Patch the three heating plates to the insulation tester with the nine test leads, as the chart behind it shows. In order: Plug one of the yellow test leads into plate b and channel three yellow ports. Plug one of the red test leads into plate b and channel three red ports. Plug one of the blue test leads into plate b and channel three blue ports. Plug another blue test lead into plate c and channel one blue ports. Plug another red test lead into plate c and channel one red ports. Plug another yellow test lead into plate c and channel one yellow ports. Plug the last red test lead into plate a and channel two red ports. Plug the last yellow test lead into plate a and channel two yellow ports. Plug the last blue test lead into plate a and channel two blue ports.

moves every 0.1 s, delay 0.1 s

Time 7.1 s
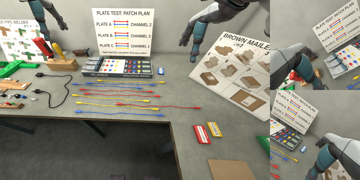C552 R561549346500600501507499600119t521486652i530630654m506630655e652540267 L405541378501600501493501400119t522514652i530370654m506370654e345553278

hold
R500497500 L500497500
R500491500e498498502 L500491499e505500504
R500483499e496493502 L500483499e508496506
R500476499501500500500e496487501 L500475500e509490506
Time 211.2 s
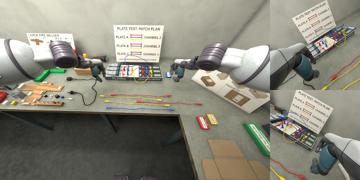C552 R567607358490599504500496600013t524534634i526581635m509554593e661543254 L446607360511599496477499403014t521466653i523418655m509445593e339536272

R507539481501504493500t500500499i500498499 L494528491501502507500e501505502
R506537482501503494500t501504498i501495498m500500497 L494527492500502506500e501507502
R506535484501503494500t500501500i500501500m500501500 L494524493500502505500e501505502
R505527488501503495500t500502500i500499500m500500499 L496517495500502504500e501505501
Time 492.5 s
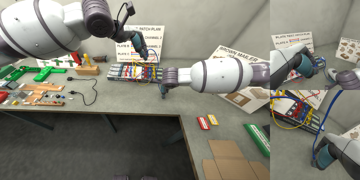C552 R555634346504599484546513588009t522537653i523580655m509555593e641540286 L515561353554583487474501403000t522456653i525430655m509444579e368541308

R500501500t500505500i501496500
Rt500505500i501496500
Rt500505500i500496500
Rt500505500i500496500
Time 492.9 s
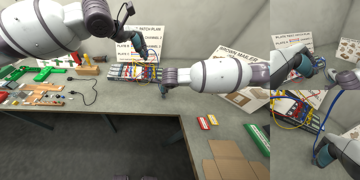C552 R555634346504599484546513588001t522543653i524575655m509555593e641541286 L515561353554583487474501403000t522456653i525430655m509444579e368541308

Rt499500500i499500500
Rt500506498i501494498m500499499
Rt501512496i502488496m500499496
Rt502516494i503484494
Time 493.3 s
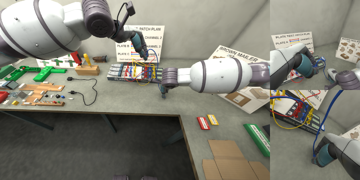C552 R555634346504599484546513588000t521546653i524573655m509554591e641541286 L515561353554583487474501403000t522456653i525430655m509444579e368541308

Rm500500496
Rt502515495m500500496
Ri502485495m500500496
Rm500500496
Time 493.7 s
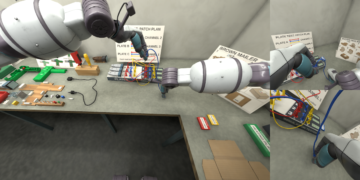C552 R555634346504599484546513588000t521546653i525572654m509554586e641541286 L515561353554583487474501403000t522456653i525430655m509444579e368541308

hold
Rm500500496
hold
Rt503516495m500500497
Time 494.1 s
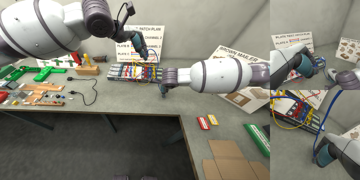C552 R555634346504599484546513588000t521546653i524572654m509554582e641541286 L515561353554583487474501403000t522456653i525430655m509444579e368541308

R500491502500498502500m500501498 L497503505500501499500
R499475505501496506500 L491508516500502499500e495503495
R499458508503494510500 L484513528499503498500e491506492
R498448509503492512500 L480515535499503497500
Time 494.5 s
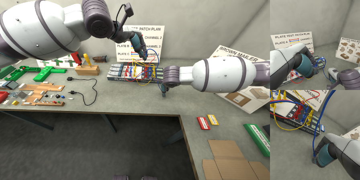C552 R554628347500599485543514589000t521546653i524573654m509555579e645537282 L513563357555582485473501404000t522456653i525430655m509444579e366542306

R498444509503491513500e522481470 L478518538499503497500
R498442511503491513500e520480471 L478518540500504497500
R499444512504491514500e518484471 L477518541500504497500
R499446515504490515500e518490471 L477519541500504497500
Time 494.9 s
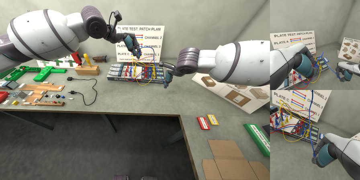C552 R553605351485598489529515595000t521546653i524573654m509555579e652530270 L505569373557580481467501406000t522456653i525430655m509444579e364547304

R499453520504489516500e515495475 L477518540500504497500
R498464527504489517500e510501483 L478518540500504498500
R497478532504489517500e505506492 L478519541500503497500
R498486537504489517500e503508496 L478518541500503497500
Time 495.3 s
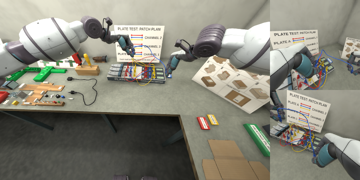C552 R551587362464593492509512599000t521546653i524573654m509555579e656529263 L496577391559578477461502408000t522456653i525430655m509444579e366552305

R498494540505489518500e498512504 L477521540499504497500
R498496545506489518500e495513509 L477515541500504497500
R499510546504490515500e491520517 L481526537499503498500
R499513549504493512500e486519523 L487522535500502498500
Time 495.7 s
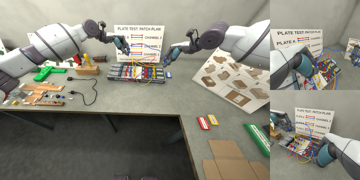C552 R550585376448585491493507600000t521546653i524573654m509555579e654534267 L488584406560575473457502410000t522456653i525430655m509444579e373559309

R500526545502496507500e484521525 L494531525500502499500
R500528542e481518527 L502530516
R498529537e481517525 L507527509
R493527533e480513525 L511525506
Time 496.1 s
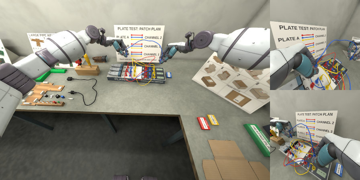C552 R551595395442581489487504599000t521546653i524573654m509555579e647541278 L487596415561574472455503411000t522456653i525430655m509444579e380565312

R486522526t504515495m500501499 L512520508
R477515517 L514513512500500500500
R473510509 L513507515
R473506506 L513503515
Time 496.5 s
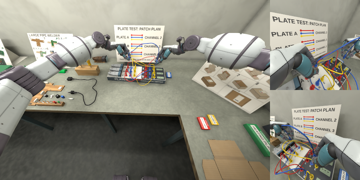C552 R545601403442581489487504599000t521546653i524573654m509556579e640544286 L492602419561574471455503411000t522456653i525430655m509444579e387568316

R479503503 L510501511
R488502501
Rt502516495
hold
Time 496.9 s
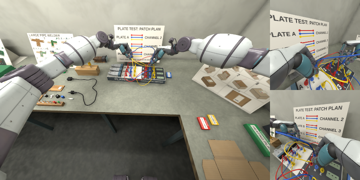C552 R538602404442581490487503599000t521546653i524573654m509556579e638545289 L495603423561574471455503411000t522456653i525430655m509444579e390568318

hold
hold
hold
hold
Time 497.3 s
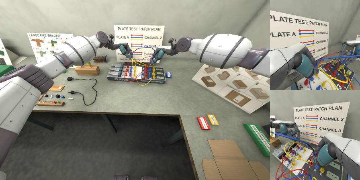C552 R538602404442581490487503599000t521546653i524573654m509556579e638545290 L495602423561574472455503411000t522456653i525430655m509444579e390568318

hold
L500500500
R500501500 L500502500
R500507500 L500509501
R500514500e498503502 L500517501
R500518500 L501521500
R500516500 L501519500
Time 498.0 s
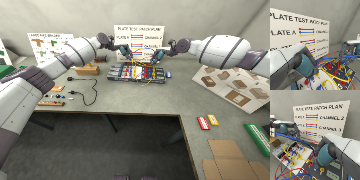C552 R538606404442581490487503599000t521546653i524573654m509556579e637546290 L495607423561574472455503411000t522456653i525430655m509444579e391571317

R500510499 L500511500
hold
hold
hold
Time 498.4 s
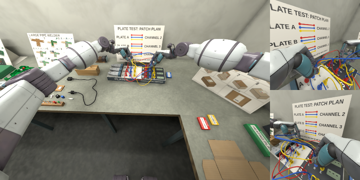C552 R538609404442581490487503599000t521546653i524573654m509556579e637547290 L495611423561574472455503411000t522456653i525430655m509444579e392572317

hold
hold
hold
hold
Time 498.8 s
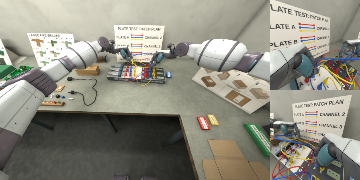C552 R538609404442581490487503599000t521546653i524573654m509556579e637547290 L495611423561574472455503411000t522456653i525430655m509444579e392572317

hold
R499510500 L500510500
R499519500 L500519500
R499525500 L500524500e503508499
R500520501 L500518501t501484495i502516494
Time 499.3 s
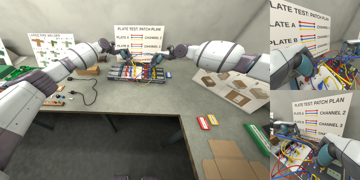C552 R537614404442581490487503599000t521546653i524573654m509556579e636550290 L495616423561574472455503411000t522456653i525430655m509444579e393575317

R500512499 L500511500
hold
hold
hold
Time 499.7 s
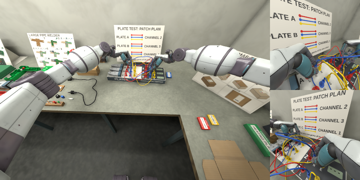C552 R537618404442581490487503599000t521546653i524573654m509556579e636552290 L495619423561574472455503411000t521456653i524430655m509444579e393576317

hold
hold
hold
hold
